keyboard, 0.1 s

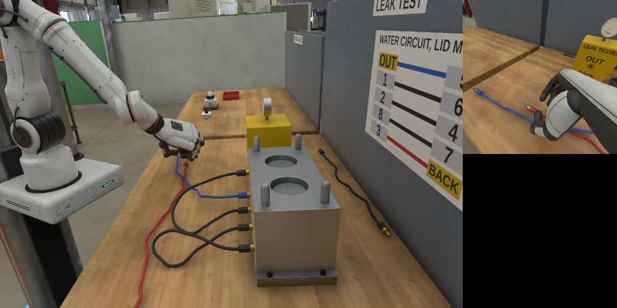R -195 412 1006, -13 87 47, 97 1 24, 14, tips 24 41 155, 24 92 157, 9 62 105, -14 57 94, -30 55 84. Base. Camera 464, -2 38 92, 100 6 0

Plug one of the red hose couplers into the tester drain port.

> f6 w1 x1
